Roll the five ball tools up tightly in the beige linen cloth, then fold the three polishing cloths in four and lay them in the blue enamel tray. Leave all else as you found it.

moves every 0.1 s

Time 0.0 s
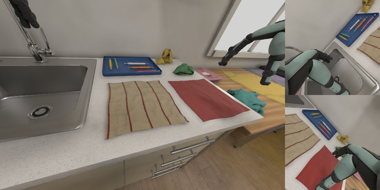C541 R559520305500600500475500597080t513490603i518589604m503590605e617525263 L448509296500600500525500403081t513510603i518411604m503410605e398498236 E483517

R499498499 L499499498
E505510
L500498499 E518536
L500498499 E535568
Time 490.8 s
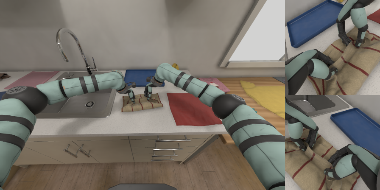C544 R505607359481587455467537587014t513526604i518553605m503553605e571565302 L483610351531587463492463407000t514458601i520453606m504467602e408554301 E500535

R498496502
R498497502
hold
hold
Rt500502500i500498500m500497500
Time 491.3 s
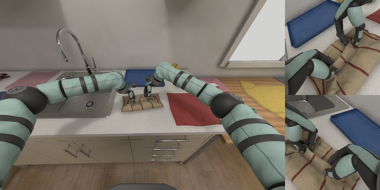C544 R504606360481587455466537587014t513526604i518553605m503553605e569565303 L483610351531587463492463407000t514458601i520453606m504467602e408554301 E500535

Rt500505500i500496500m500495500
Ri500495500m500495500
Rt500504500i500495500m500495500
Rt500504500i500495500m500495500
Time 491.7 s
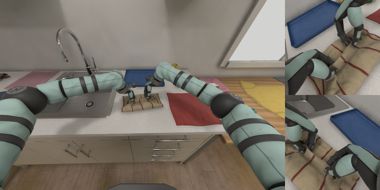C544 R504606360481587455467537587005t513530604i518548605m503547605e569565303 L483610351531587463492463407000t514458601i520453606m504467602e408554301 E500535

Rt500504500i500495500m500495500
Rt500504500i500495500m500495500
Rt500505500i500495499m500495500
Rt500505500i500494498m500495500
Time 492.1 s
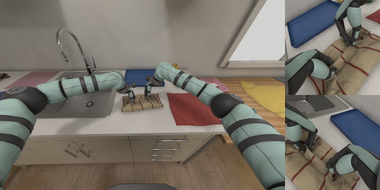C544 R504606360481587455467537587000t513534605i518544606m503542606e569565303 L483610351531587463492463407000t514458601i520453606m504467602e408554301 E500535

Rt500506499
Rt500510498i499497499m500497499
Rt502520492i498490496m501493496
Rt504530484i497482491m502489493
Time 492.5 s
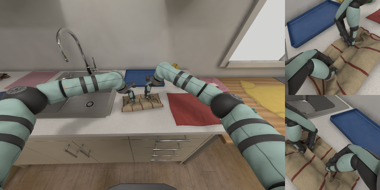C544 R504606360481587455467537587000t512536605i518542605m503540606e569565303 L483610351531587463492463407000t514458601i520453606m504467602e408554301 E500535

Rt505535481i497478488m502487492
hold
hold
hold
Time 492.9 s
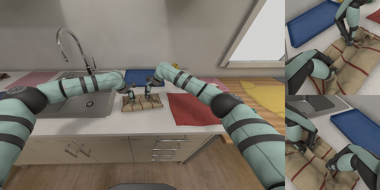C544 R504606360481587455467537587000t511542603i518539604m503539606e569565303 L483610351531587463492463407000t514458601i520453606m504467602e408554301 E500535

hold
Rt505528484
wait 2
L500498500t501485492i497517492m500501499
Rt505529483 L500497502t500497499i498509497m500494502
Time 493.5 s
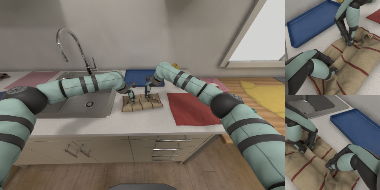C544 R504606360481587455467537587000t512543603i518539604m503539606e569565303 L483610352531587463492463407000t514458601i519453606m504467602e408554302 E500535

L499495504t499513503i499497499m499485503
L499495504t499517503i499495499m499480503
L499495503t498520503m499480503
L499495501t498514502i499497500m500486502
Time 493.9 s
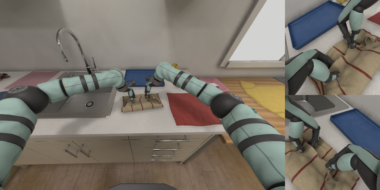C544 R504606360481587455467537587000t512543603i518539605m503539606e569565303 L483609354531587463492463407010t513472604i518448605m503449604e409554302 E500535

L499496500t499504501i500499500m500497501
L500496500t500499500m500502500
Lt500497500
Lm500502500
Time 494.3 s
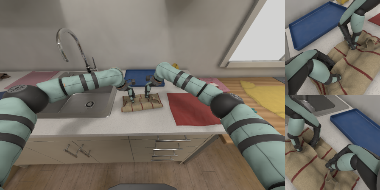C544 R504606360481587455467537587000t512543603i518539605m503539606e569565303 L483608354531587463492463407016t513476605i518447605m503446605e409553302 E500535

L500498499
hold
Lt500501500i500499500m500498500
R500497499500500499500t504521489i497485492m502492495 L500498499499500500500
R501497499498500498500t502509496i499493497m501496497 L500498498498500501500t500502500i500498500
R501497499497500498500t502492500i500505500m501505499 L500498498497500502500t500503500i500497500m500498500
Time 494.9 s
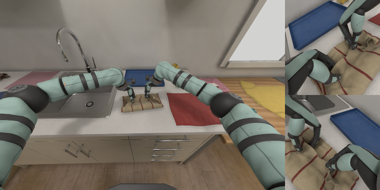C544 R504606360482587454467539586000t511543603i519539605m502539606e568564303 L482608354530587461493462408017t513475605i518446605m503445605e409553302 E500535

R501497499497500498500t501491502i500505501m501502500 L500498498497500502500t500502500i500498500
R501498500498500498500t501488502i498505500m501507500 L500498498497500501500t500503500i500497500m500497500
R501497500498499498500t501487502i499501500m501506500 L500498498496500501500t500502500i500499500m500498500
R501497499497499498500t501480502i499505499m502513500 L500498498496500501500t500504500i500497500m500497500
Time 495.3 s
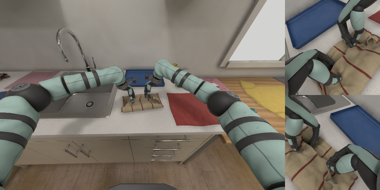C544 R504605360485585450468543584000t513541602i519546606m503542604e565562304 L482608354529585456493456410023t512478605i518443605m503443605e411552303 E500535

R501498499497500498500t500482503i499501500m502510501 L499498498497501501500t500502500i500499500m500499500
R501498498498500498500t500489501i499506500m500508501 L500498498498501501500t500503500i500497500m500497500
R501499497498500498500t499498500i500505500m499503500 L500497499498500501500t500501500i500499500m500499500
R501500497498500498500t499496500i500510500m499506500 L500497499497500501500t500503500i500496500m500496500
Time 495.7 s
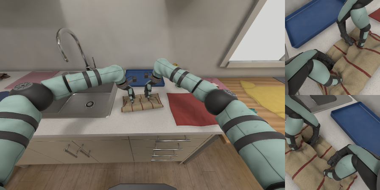C544 R505605360488584447469548582016t513523605i518551605m504554605e563561304 L482607354527584453494453412028t512481605i518440605m503440605e413552303 E500535

R501499497498500499500t499500500i500504500m499501500 L501498498497500501500t501501500i500499500m500499500
R500499496498500499500t500495500i500507500m500506500 L500498498498500501500t501504500i500496500m500496500
R501500496498500498500t500499500i500502500m500502500 L500498499498500500500t500502500i500499500m500499500
R501500496498500498500t500493500i500507500m500507500 L500498499497500500500t500504500i500497500m500497500
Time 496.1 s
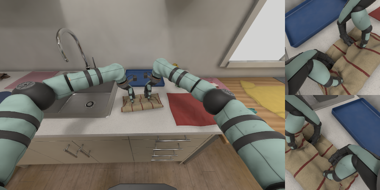C544 R505606359489582444470551581024t512521605i518558605m504558605e561561305 L482607353526582450494449414033t513483605i518438605m503437605e414552304 E500535

R501500497498500499500t500498500i500502500m500501500 L500498498497500501500t500502500i500499500m500499500
R501500497498500499500t500494500i500506500m500506500 L500497498498500501500t500504500i500496500m500497500
R501500496498500499500t500494500i500505500m500505500 L500498498498500501500
R501499497498500499500i500505500
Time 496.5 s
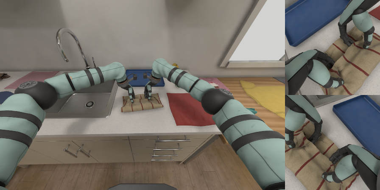C544 R505606358491580441471554579037t512515605i518564605m504564605e560561305 L482607353525580446495445416040t513487605i518434605m503434605e416552304 E500535

L501498499
hold
hold
hold
R501497501501501503500 L500498497
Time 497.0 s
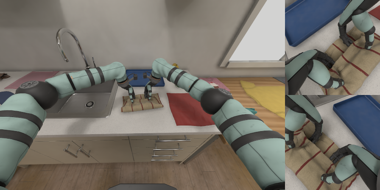C544 R505606358491580440471555578042t512512605i518567605m504566605e559561305 L482606353525580446495445417042t513488605i518433605m503434605e416552304 E500535

R501496505501501505500 L500498495
R502496506500501506500 L501499495
R501496505500501506500 L501499495
R500498505500501506500 L501499495
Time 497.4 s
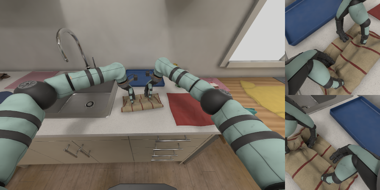C544 R506606361484579441468553579042t512512605i518567605m504566605e559561305 L482607352525580446495445417042t513488605i518433605m503434605e415551304 E500535

R500499506500500507500 L501499495
R500501506501500507500 L501498495
R499501505501500506500 L501498495
R499501502 L501499495
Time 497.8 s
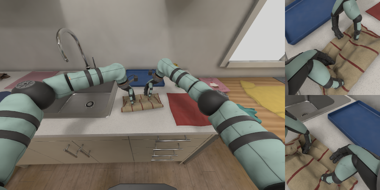C544 R505606364476577441463549579042t512512605i518567605m504566605e557563305 L483607350525580446495445416042t513488605i518433605m503434605e414551304 E500535

R500501499500500501500 L501499495
L502498497
R501500497 L504498498
R501501497 L505498498
